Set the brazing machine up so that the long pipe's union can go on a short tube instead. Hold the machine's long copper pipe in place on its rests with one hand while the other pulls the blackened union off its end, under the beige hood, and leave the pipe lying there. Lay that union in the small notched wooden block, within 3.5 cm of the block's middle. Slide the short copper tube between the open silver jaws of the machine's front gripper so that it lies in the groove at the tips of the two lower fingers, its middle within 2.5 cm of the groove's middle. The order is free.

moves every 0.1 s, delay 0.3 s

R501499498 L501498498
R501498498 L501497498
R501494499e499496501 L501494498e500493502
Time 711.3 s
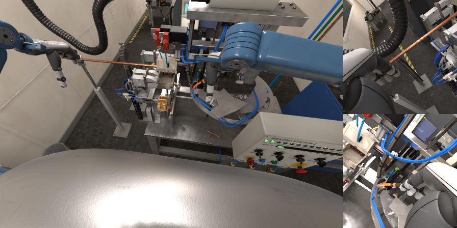C556 R541606356500600500514500599136t521485675i530648677m506649678r482650673l460647646e649559302 L378610381500600500486500401137t521515675i530352677m506351678r482350673l460353646e335598259

R501489499e499491501 L501489498e500488502
R501484498e499485501 L501483498e500483502
R501480498e499482501 L501479498e500479503
R501475498e499478501 L501475499e499475503
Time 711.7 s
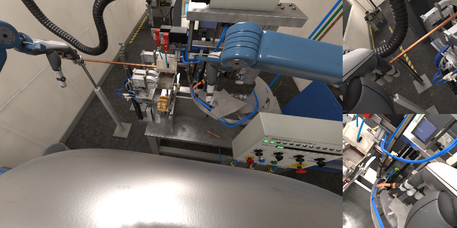C556 R541606356500600500513500599136t521485675i530648677m506649678r482650673l460647646e649560302 L378610381500600500486500401137t521515675i530352677m506351678r482350673l460353646e335598259

R501472498e499476502 L501471498e498472504
R501473499e499477502 L501472498e498474504
R501477499e499480501 L501477498e500477503
R501478498e499480501 L501479499e500477502
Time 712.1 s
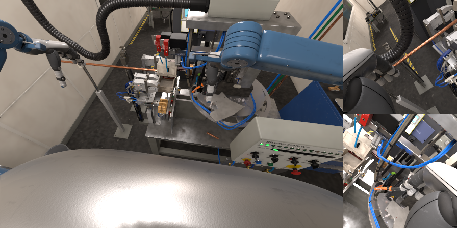C556 R541605356500600500513500599136t521485675i530648677m506649678r482650673l460647646e649559302 L378609381500600500486500401137t521515675i530352677m506351678r482350673l460353646e335598260

R501477498e499479501 L501477499e500476502
R501477499e499478501 L501476498e500475503
R501477498e499478501 L502476497e500476502
R501476498e499478501 L502476498e500475502
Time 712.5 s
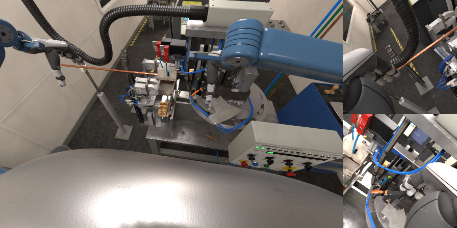C556 R541604356500600500513500599136t521485675i530648677m506649678r482650673l460647646e649559302 L378609381500600500486500401137t521515675i530352677m506351678r482350673l460353646e335597260

R501476498e499478501 L501475498e499475503
R501478499e499480501 L501477498e499477503
R501480499e499482501 L501479498e500478502
R501477498e499480501 L501477499e500476503
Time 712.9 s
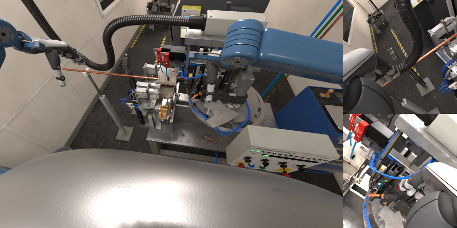C556 R541604356500600500513500599136t521485675i530648677m506649678r482650673l460647646e649559303 L378609381500600500486500401137t521515675i530352677m506351678r482350673l460353646e335597260

R501476498e499478501 L501476498e500475503
R501477498e499478501 L501476498e499475502
R501479498e499479501 L501478498e500477502
R501476498e499478501 L501476498e500475503
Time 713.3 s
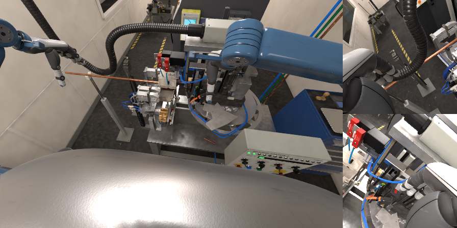C556 R541604356500600500513500599136t521485675i530648677m506649678r482650673l460647646e649559302 L378609381500600500486500401137t521515675i530352677m506351678r482350673l460353646e335597260

R501475498e499478501 L501475498e499474503
R501477499e499479501 L501476498e499476503
R501479499e499481501 L501478498e500478503
R502479498e499481501 L502479498e500478502
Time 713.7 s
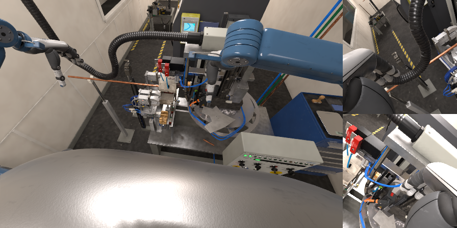C556 R541604356500600500513500599136t521485675i530648677m506649678r482650673l460647646e649559302 L378609381500600500486500401137t521515675i530352677m506351678r482350673l460353646e335597260

R502482498e499481500 L502481498e500478501
R501487498e499485500 L501486498e501482501
R501492498e499491501 L501491498e501490502
R501496498 Le500495503
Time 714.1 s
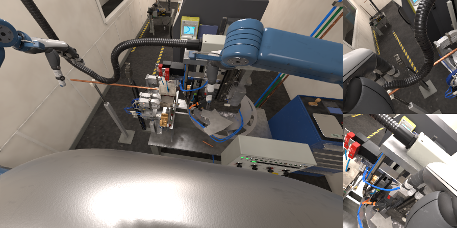C556 R541605356500600500513500599136t521484675i530648677m506649678r482650673l460647646e649559302 L378609381500600500486500401137t521515675i530352677m506351678r482350673l460353646e335598259

hold
hold
hold
hold
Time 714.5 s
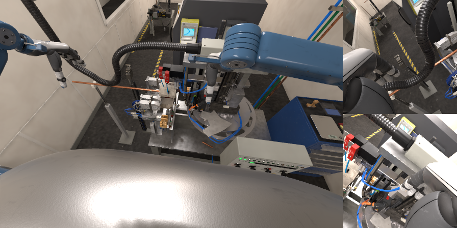C556 R541606356500600500513500599136t521484675i530648677m506649678r482650673l460647646e649560302 L378611381500600500486500401137t521515675i530352677m506351678r482350673l460353646e335599259

hold
R501499499
R500502501501501501500
R498505504503501502500 L501498498
R497507506504502503500
R495509508504503504500
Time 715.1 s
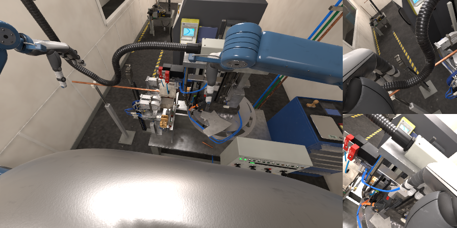C556 R541606357500600500514500599136t521484675i530648677m506649678r482650673l460647646e649560302 L378610381500600500486500401137t521515675i530352677m506351678r482350673l460353646e335599259

R494512510505503505500
R493514511507504505500e495522501
R492516512508504506500e494526500
R490517513509504507500e495527499
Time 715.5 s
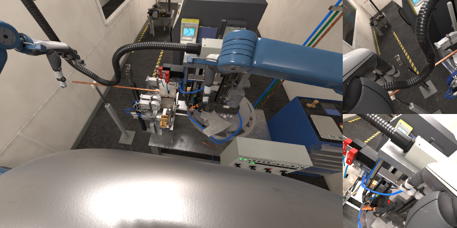C556 R539610360495600505517496598136t521484675i530648677m506649678r482650673l460647646e648564302 L378610381500600500486500401137t521515675i530352677m506351678r482350673l460353646e335599259

R488519513510504508500e495528498
R487520512510504509500e493531497
R486520510511504509500
R485520509511504510500
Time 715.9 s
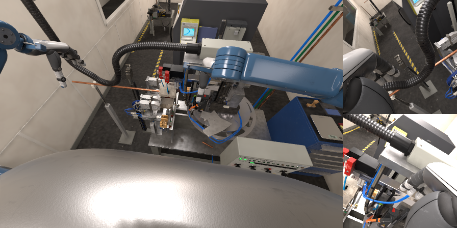C556 R533618368486597518524486596136t521484675i530649677m506649678r482650673l460647646e646575302 L378610381500600500486500401137t521515675i530352677m506351678r482350673l460353646e335599259

R484520506512504511500
R483520504512503511500
R481519501512502511500
R480518498512501511500
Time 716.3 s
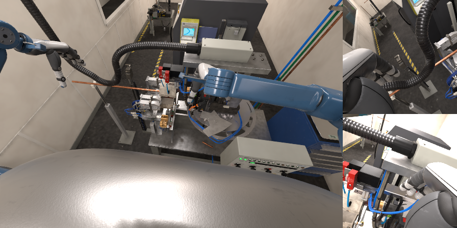C556 R527625373476592531531477592136t521484675i530649677m506649678r482650673l460647646e643588300 L378610381500600500486500401137t521515675i530352677m506351678r482350673l460353646e335598259

R480517494511501512500
R480516490511500512500
R479514487511499512500
R479512485510499511500
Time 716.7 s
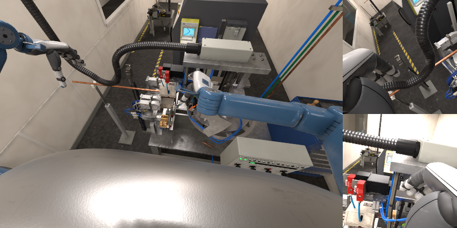C556 R517632374463581545537468587136t521484675i530649677m506649678r482650673l460647646e640602295 L378610381500600500486500401137t521515675i530352677m506351678r482350673l460353646e335598259

R479511483510498511500e489534480
R480510481509498510500
R481509479508498510500
R482506478508497510500
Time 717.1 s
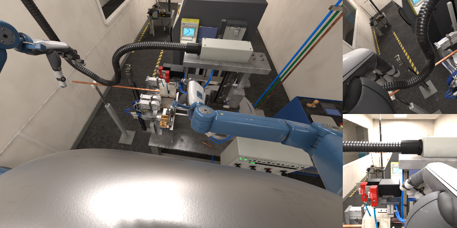C556 R508637370451567555542462583136t521484675i530649677m506649678r482650673l460647646e636616288 L378610381500600500486500401137t521515675i530352677m506351678r482350673l460353646e335598259

R483505478507497509500
R485504479506497508500
R486503480505497507500
R488503482504497506500
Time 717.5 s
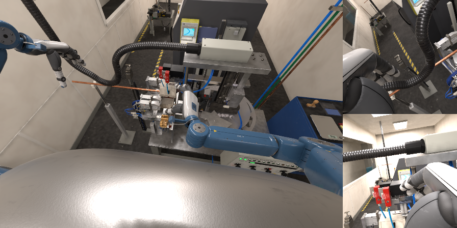C556 R499640362441554560544459580136t521484675i530649677m506649678r482650673l460647646e633627280 L378610381500600500486500401137t521515675i530352677m506351678r482350673l460353646e335598260

R490502484504497505500
R493501487503498504500
R496500489502499503500
R498499493501499502500
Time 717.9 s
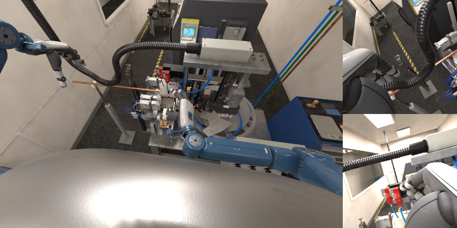C556 R493641355434544561544457579136t521484675i530649677m506649678r482650673l460647646e630632275 L378610381500600500486500401137t521515675i530352677m506351678r482350673l460353646e335598260

R499499496
hold
hold
hold
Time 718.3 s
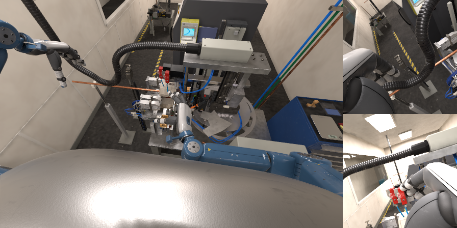C556 R490641352432540561544457578136t521484675i530649677m506649678r482650673l460647646e630634273 L378610381500600500486500401137t521515675i530352677m506351678r482350673l460353646e335598260

hold
hold
R502498497
hold
R502498497
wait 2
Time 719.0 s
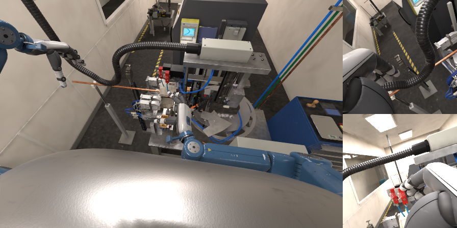C556 R490641351431540561544457579136t521484675i530649677m506649678r482650673l460647646e630634272 L378610381500600500486500401137t521515675i530352677m506351678r482350673l460353646e335598260

hold
Re497508490
Re494516479
Re492520474
Re491520473
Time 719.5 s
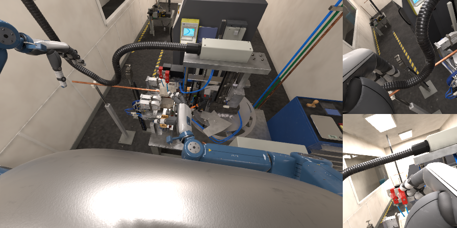C556 R490641351431540561544457579136t521484675i530649677m506649678r482650673l460647646e630635271 L378610381500600500486500401137t521515675i530352677m506351678r482350673l460353646e335598260

R501499498e489520473
Re487519473
R501500498e486519473
Re485518472
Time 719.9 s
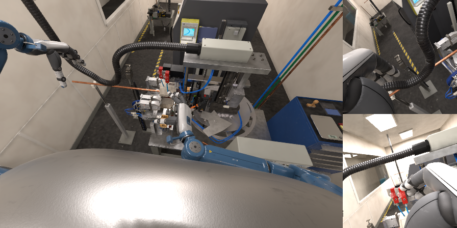C556 R491641351431541560544457579136t521484675i530649677m506649678r482650673l460647646e627643259 L378610381500600500486500401137t521515675i530352677m506351678r482350673l460353646e335598260

Re484518472
R501499498e482517472
Re481517473
Re480516473
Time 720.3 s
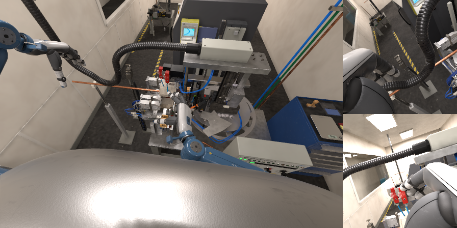C556 R491641351431541560544457579136t521484675i530649677m506649678r482650673l460647646e622650247 L378610381500600500486500401137t521515675i530352677m506351678r482350673l460353646e335598260

Re478515473
Re477514473
Re476514473
Re475513474
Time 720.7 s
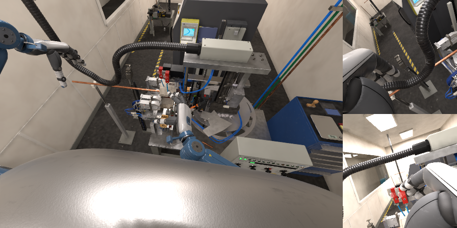C556 R491641351431541560544457579136t521484675i530649677m506649678r482650673l460647646e615656236 L378610381500600500486500401137t521515675i530352677m506351678r482350673l460353646e335598260

Re474511475
R501499498e473510475
Re474509478
Re482506487
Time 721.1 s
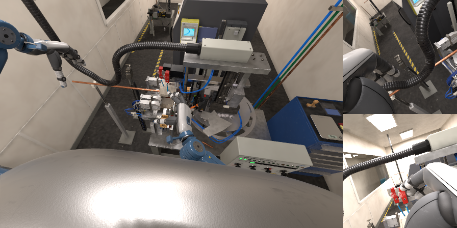C556 R491641351431540560544457579136t521484675i530649677m506649678r482650673l460647646e606661225 L378610381500600500486500401137t521515675i530352677m506351678r482350673l460353646e335598260

R501499498500500500500
R501499499
hold
hold
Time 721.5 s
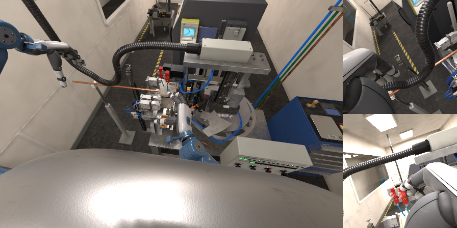C556 R491641351431540560544457579136t521484675i530649677m506649678r482650673l460647646e600663219 L378610381500600500486500401137t521515675i530352677m506351678r482350673l460353646e336598260

hold
R501500497 L501500497
R501503498e496506499 L501503498e500503501
R501507498e496510500 L501507498e499507501
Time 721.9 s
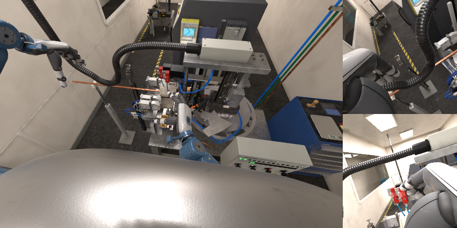C556 R491641351431541560544457579136t521484675i530649677m506649678r482650673l460647646e600663219 L378610381500600500486500401137t521515675i530352677m506351678r482350673l460353646e335598260

R501512499e497515502 L501511498e499511502
R501515499e498517503 L501514499e500516502
R501519499e499520502 L502518499e500519501
R502522499e498521501 L502522498e500521500
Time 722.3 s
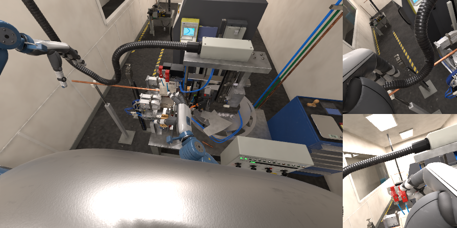C556 R491641351431540560544457579136t521484675i530649677m506649678r482650673l460647646e599663218 L378611381500600500486500401137t521515675i530352677m506351678r482350673l460353646e335598260

R502526498e497522499 L501525498e501524499
R501524498e497522499 L501524498e501524500
R501520498e498522502 L501520498e500521501
R501518499e499522504 L501518498e499519502
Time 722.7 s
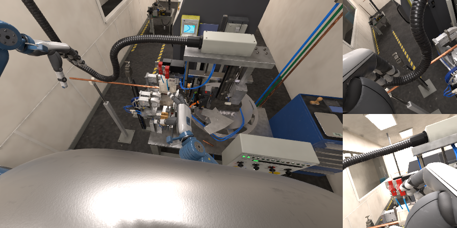C556 R491643351431541560544457579136t521484675i530649677m506649678r482650673l460647646e599663217 L378612381500600500486500401137t521515675i530352677m506351678r482350673l460353646e336599260

R501520499e499522504 L501518498e500520502
R501520499e499522503 L502519499e500521501
R501521498e499522502 L502520499e500521501
R501520498e499522503 L501520498e500520501
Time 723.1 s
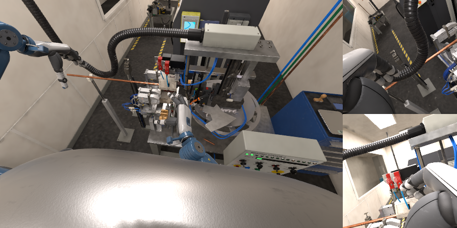C556 R491643352431540560544457579136t521484675i530649677m506649678r482650673l460647646e599664217 L378612381500600500486500401137t521515675i530352677m506351678r482350673l460353646e336599260

R501520498e499522503 L501520498e500521501
R501519499e499522503 L501519498e500520501
R501519499e499521503 L501518498e500520501
R501519499e499521503 L501518498e500519501
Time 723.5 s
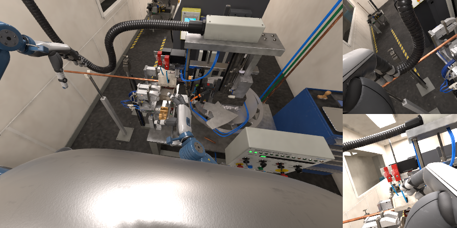C556 R491643351431540560544457579136t521484675i530649677m506649678r482650673l460647646e599664217 L378612381500600500486500401137t521515675i530352677m506351678r482350673l460353646e336599260

R501521498e499521502 L501520498e500520501
R501520498e499522502 L501520498e500520501
R501519499e499522503 L501519499e500520502
R501520499e499522503 L501519499e500521502
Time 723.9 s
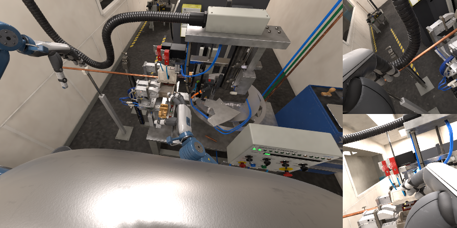C556 R491643351431540560544457579136t521484675i530649677m506649678r482650673l460647646e599664217 L378612381500600500486500401137t521515675i530352677m506351678r482350673l460353646e336599260

R501520499e499522503 L501519499e500521501
R501521498e499522502 L501520498e500521501
R501521498e499522502 L501520498e500521501
R501521498e499522502 L502521498e500521501
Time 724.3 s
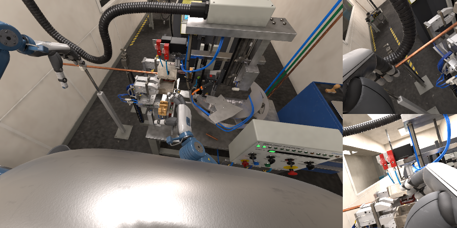C556 R491643352431540560544457579136t521484675i530649677m506649678r482650673l460647646e599662217 L378612381500600500486500401137t521515675i530352677m506351678r482350673l460353646e336598260

R501520499e499522503 L502520498e500521501
R501520499e499522503 L501519498e500520501
R501520499e499522503 L501520499e500521501
R501520499e499522503 L501520499e500521501
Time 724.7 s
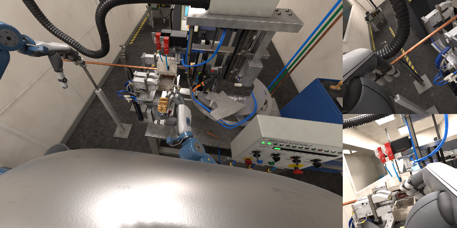C556 R491643351431540560544457579136t521484675i530649677m506649678r482650673l460647646e599664217 L378612381500600500486500401137t521515675i530352677m506351678r482350673l460353646e336599260

R501520499e499522503 L501519498e500521501
R501520499e499522503 L501519498e500520501
R501521498e499522502 L501520498e500521501
R501520498e499522503 L501520499e500521501
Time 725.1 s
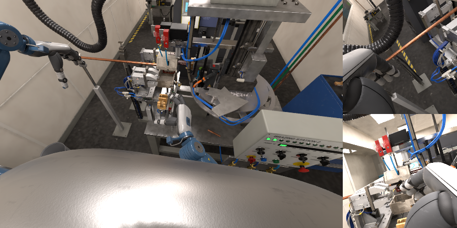C556 R491643352431540560544457579136t521484675i530649677m506649678r482650673l460647646e599664217 L378612381500600500486500401137t521515675i530352677m506351678r482350673l460353646e336599260

R501517499e500522505 L501517499e499519502
R501513499e501521507 L501513499e499516503
R501509499e500515505 L501508498e499512502
R501506499e499507503 L501504498
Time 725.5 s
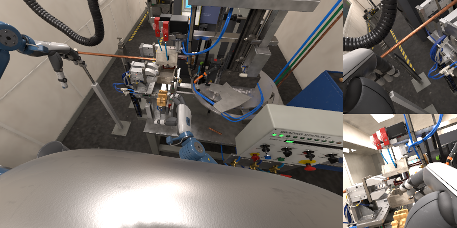C556 R491642352431540560544457579136t521484675i530649677m506649678r482650673l460647646e599664218 L378611381500600500486500401137t521515675i530352677m506351678r482350673l460353646e335599260

Re499502502 L501501498
hold
hold
hold
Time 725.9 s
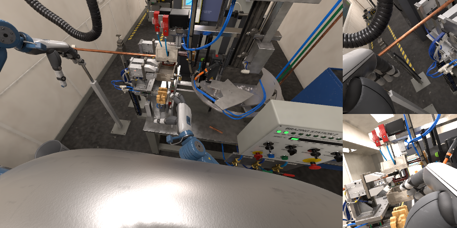C556 R491641352431540560544457579136t521484675i530649677m506649678r482650673l460647646e599663218 L378610381500600500486500401137t521515675i530352677m506351678r482350673l460353646e335598261

Rt515488496i501507497m500515497r500493501l500492504
Rt515487495r499485503l497487507
Rt515490496i502509496m501515496r496485503l496487506
Rt514496497i502513494m501515494r494484502l497487505
Rt512498498i501514493m500515494r496485501l497486504
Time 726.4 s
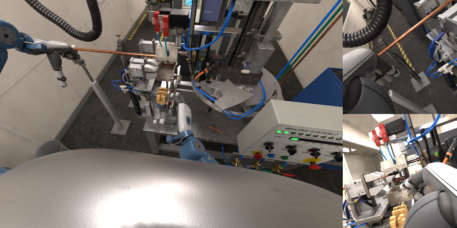C556 R491641352431540560544457579136t534475672i531654675m506662676r482642674l459639650e599663218 L378610381500600500486500401137t521515675i530352677m506351678r482350673l460353646e335598261

Rt513499498i501511495m500514494r499485500l498486504
Rt509499499m500514493r501485500l498486503
Rt511500498m500514492r502485499l499486502
Rt515500497m500514492r502486498l500486501
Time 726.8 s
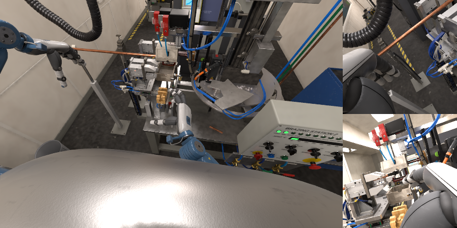C556 R491641352431540560544457579136t550470669i532670667m506680669r477621676l454621656e599663218 L378610381500600500486500401137t521515675i530352677m506351678r482350673l460353646e335598261

Rt515500496i500502499m500510494r502486498l502487501
Rt514501496m500507496r502486497l503488500
Rt513501496m500506496r502486496l504488499
Rm500505497r502486496l505488499 L500499500t500499500i500501500m500502500r500502500l500501501
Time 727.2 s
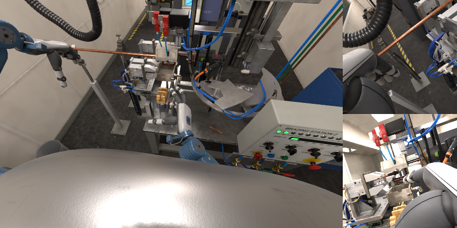C556 R491641352431540560544457579136t568470665i533670667m506698659r479602674l454602659e599663218 L378610381500600500486500401137t521515675i530352677m506351678r482350673l460353646e335598261

R499499503t508501497m500505497r502487495l505488498 L498499504502501500500t500495501i500505501m500505500r500505500l500504502
R498499508t506501498m500504498r502487495l505489497 L495499510504501499500t500492501i500508501m500508500r500508500l500506503
R496499516m500504498r502487494l505489497e493502520 L490501520507502497500t500490501i500509501m500510500r500510500l500506503
R494498524m500504497r501488493l504489496e492502526 L484502529511503496500t500490500i500509500m500510500r500510500
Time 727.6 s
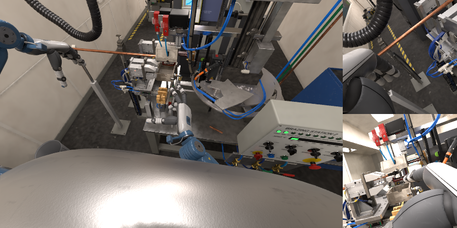C556 R490641352431540560544457579136t582471661i533672666m506705654r482583669l460586657e598664219 L378610382500600501486501401137t521513676i530354678m506353678r482353673l460355647e335598261

R491498531m500504496r501488493l504489496e488501533 L480504537514504496500t500490500i500509500m500510500r500510500l500503502
R490498535m500504496r501489492l504489495e486500536 L478504542517503495500t500490500i500510500m500510500r500510500l501504502
R490499536m500503498r502489492l504490495e485500536 L478505545519502495500t500490500i500510500m500511500r500510500l501505502
R491498536r502490492l505490494e485499535 L478505546520501496500t500490500i500510500m500511500r500511500l501507503
